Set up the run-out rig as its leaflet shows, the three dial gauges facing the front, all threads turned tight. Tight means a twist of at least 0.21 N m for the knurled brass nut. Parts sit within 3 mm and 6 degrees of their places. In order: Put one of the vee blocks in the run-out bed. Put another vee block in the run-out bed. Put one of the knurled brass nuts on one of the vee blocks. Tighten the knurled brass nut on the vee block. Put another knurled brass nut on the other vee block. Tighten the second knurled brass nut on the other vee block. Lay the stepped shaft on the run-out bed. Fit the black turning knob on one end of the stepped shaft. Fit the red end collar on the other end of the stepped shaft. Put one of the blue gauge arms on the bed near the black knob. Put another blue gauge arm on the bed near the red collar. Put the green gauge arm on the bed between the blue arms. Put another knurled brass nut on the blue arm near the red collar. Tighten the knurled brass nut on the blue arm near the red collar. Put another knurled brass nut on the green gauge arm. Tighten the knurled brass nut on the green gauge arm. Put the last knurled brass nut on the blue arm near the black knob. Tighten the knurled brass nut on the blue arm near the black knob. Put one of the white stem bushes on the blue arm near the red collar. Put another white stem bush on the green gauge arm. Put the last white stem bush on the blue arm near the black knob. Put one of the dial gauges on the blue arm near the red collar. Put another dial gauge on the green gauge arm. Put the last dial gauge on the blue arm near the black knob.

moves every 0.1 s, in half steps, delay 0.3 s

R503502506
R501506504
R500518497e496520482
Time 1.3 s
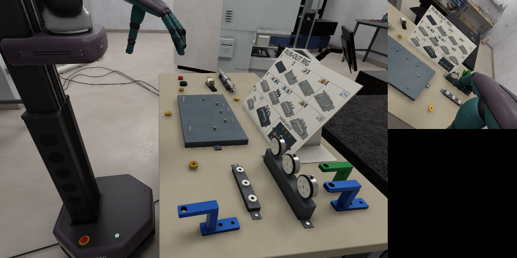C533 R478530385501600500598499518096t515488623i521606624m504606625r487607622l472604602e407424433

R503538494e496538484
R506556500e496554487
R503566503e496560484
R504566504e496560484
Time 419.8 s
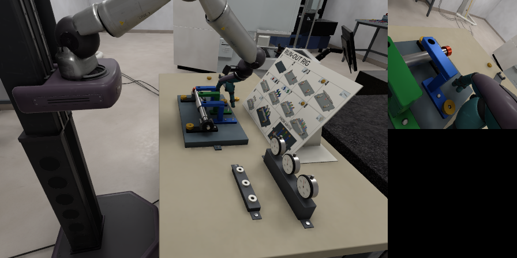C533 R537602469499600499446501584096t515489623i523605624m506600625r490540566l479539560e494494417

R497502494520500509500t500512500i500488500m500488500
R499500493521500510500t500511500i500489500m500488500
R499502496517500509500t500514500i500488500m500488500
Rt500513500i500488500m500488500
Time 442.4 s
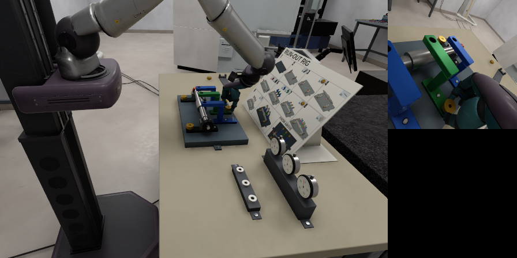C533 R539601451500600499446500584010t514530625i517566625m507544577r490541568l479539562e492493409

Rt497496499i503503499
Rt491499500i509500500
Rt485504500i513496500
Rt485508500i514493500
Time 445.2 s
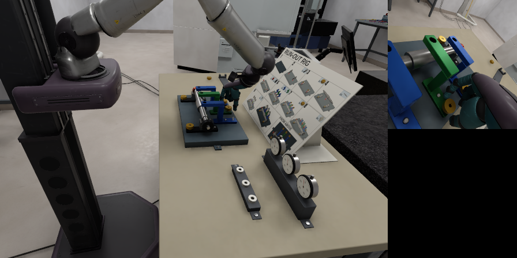C533 R539601451500600499446500584007t498531624i532564625m507544577r490541568l479539562e492492409

Rt514509498
Rt514510497i493487494
Rt514511496i493486494
Rt514513495i493485493
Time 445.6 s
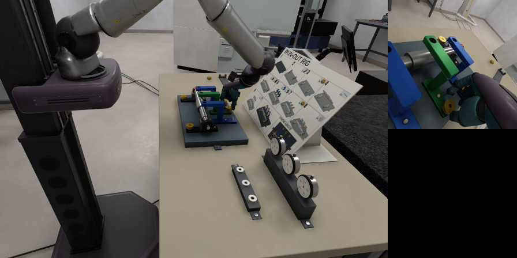C533 R539601451500600499446500584002t503536625i529561625m507544577r490541568l479539562e492492409

Ri493485494
Rt513516494i494484494
R497500500i495483494
hold
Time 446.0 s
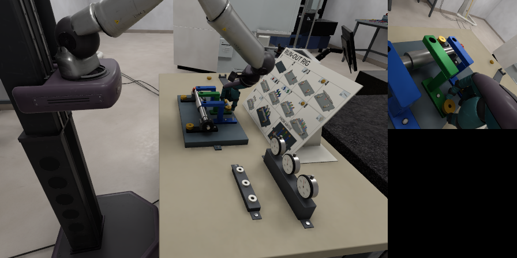C533 R539601451500600499446500584008t509531624i523564625m507544577r490541568l479539562e492492409

Rt502499500i497501500
Rt500496500i499504500
Rt499495500i500505500
Rt495497499i504503499
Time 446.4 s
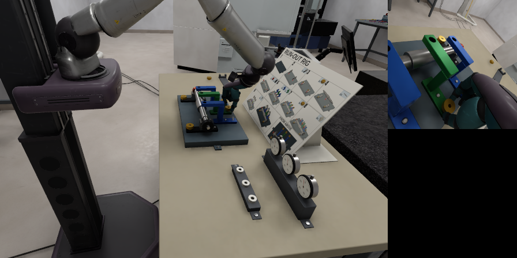C533 R539601451500600499446500584010t516529624i515566625m507544577r490541568l479539562e492493409

Rt489500500i510499500
Rt485505500i514495500
Rt486508500i513492500
Rt494509499i506491499
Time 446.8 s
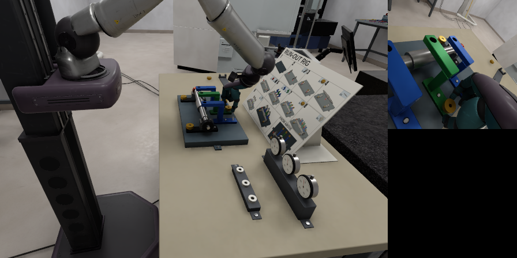C533 R539601451500600499446500584017t510525624i519570625m507544577r490541568l479539562e492492409

Rt505513499i498488498
Rt513516498i492484496
Rt515511499
Ri493487495
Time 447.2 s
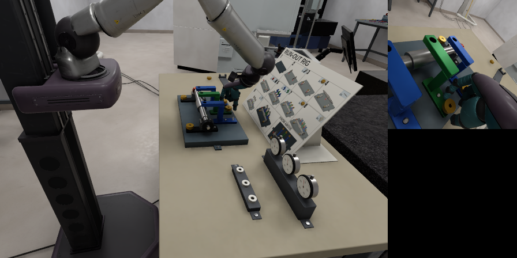C533 R539601451500600499446500584005t498533624i531562625m507544577r490541568l479539562e492492409

Rt514510498
Rt514511497i493486494
Rt514512496i493486494
Rt514514495i493485494
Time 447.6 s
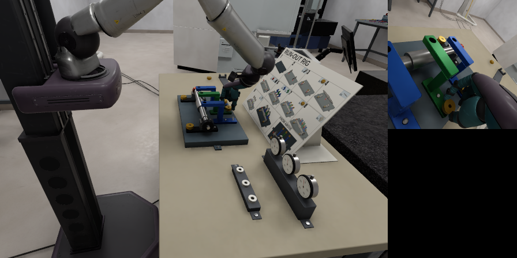C533 R539601451500600499446500584003t504534625i528562625m507544577r490541568l479539562e492492409

Rt513515494i493484493
Rt512517493
Rt511518493
Rt503499500i497500500
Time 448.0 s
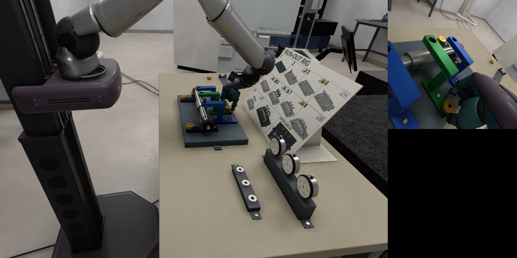C533 R539601451500600499446500584009t510531625i521565626m507544577r490541568l479539562e492492409

Rt501497500i498503500
Rt500495500i499505500
Rt498496500i502503500
Rt492498500i507500500
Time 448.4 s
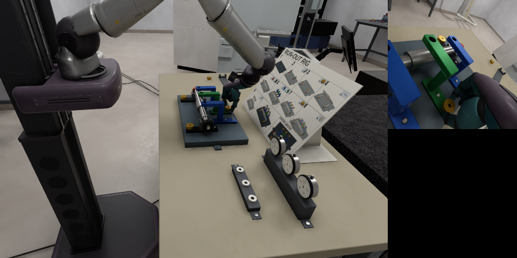C533 R539601451500600499446500584012t515529624i516567625m507544577r490541568l479539562e492493409

Rt487503500i513496500
Rt485507500i514493500
Rt490509499i509492499
Rt500512499i500490498
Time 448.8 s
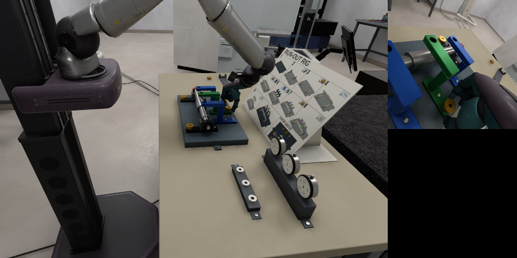C533 R539601451500600499446500584017t510525624i520570625m507544577r490541568l479539562e492492409

Rt510516498i494485496
Rt514517497i492483494
Rt514509499i493487496
Rt514509498i493487495
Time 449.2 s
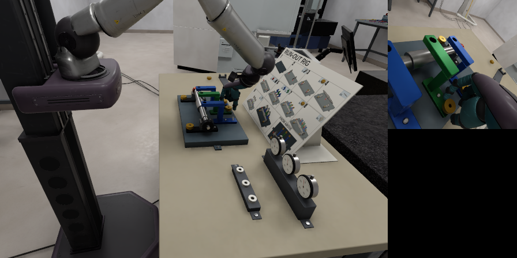C533 R539601451500600499446500584001t501536624i530561625m507544577r490541568l479539562e492492409

Rt514510498i492487495
Rt514512496i493486494
Rt514513495i493485493
Rt514515494i494484493
